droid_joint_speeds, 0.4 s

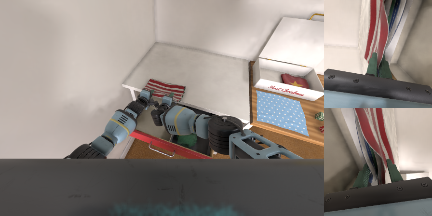R joints 72 -4 -100 45 -10 -73 26, 643 -59 137, 87 -35 -34, 32 -13 94, 42. L joints 49 3 -33 53 0 -10 -71, 687 63 137, 87 -35 -34, -31 13 -94, 7. Torso joints 469. Base. Head 0 55. Camera 144 0 737, 57 0 -82, 0 -100 0

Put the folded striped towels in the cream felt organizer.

[0.00, 0.00, 0.00, 0.00, 0.00, 0.00, 0.00, 0.69, 0.00, 0.00, 0.00, 0.00, 0.00, 0.00, 0.00, 1.00, 0.000, 0.000, 0.000, 0.000, 0.00, 0.00]
